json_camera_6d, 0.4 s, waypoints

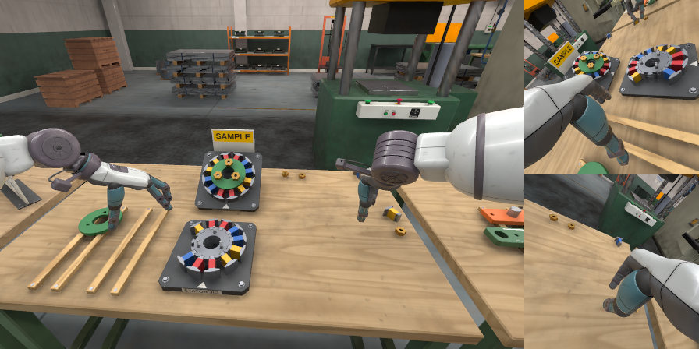R 283 101 680, -2 86 51, 41 -46 79, 13, tips 21 34 154, 23 82 155, 9 54 93. L -330 107 663, 1 85 53, -81 32 -50, 119, tips 21 14 152, 30 -128 154, 5 -130 154. Base. Head 4 32. Camera 517, 0 -85 -53
{"right": {"position": [0.283, 0.101, 0.680], "rotation": [-0.912, -0.227, 0.343, 0.411, -0.461, 0.787], "gripper": 0.013, "thumb": [0.021, 0.034, 0.154], "index": [0.023, 0.082, 0.155], "middle": [0.009, 0.054, 0.093]}, "left": {"position": [-0.330, 0.107, 0.663], "rotation": [0.591, 0.427, -0.684, -0.806, 0.320, -0.497], "gripper": 0.119, "thumb": [0.021, 0.014, 0.152], "index": [0.030, -0.128, 0.154], "middle": [0.005, -0.130, 0.154]}, "base": [0.000, 0.000, 0.000], "head": [0.068, 0.557]}

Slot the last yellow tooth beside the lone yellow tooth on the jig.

{"right": {"position": [0.366, 0.091, 0.706], "rotation": [-0.536, -0.441, 0.720, 0.844, -0.281, 0.456], "gripper": 0.013, "thumb": [0.022, 0.035, 0.154], "index": [0.022, 0.081, 0.155], "middle": [0.009, 0.054, 0.093]}, "left": {"position": [-0.330, 0.106, 0.662], "rotation": [0.591, 0.427, -0.684, -0.806, 0.320, -0.497], "gripper": 0.119, "thumb": [0.021, 0.013, 0.152], "index": [0.030, -0.130, 0.153], "middle": [0.005, -0.130, 0.154]}, "base": [0.000, 0.000, 0.000], "head": [0.068, 0.558]}
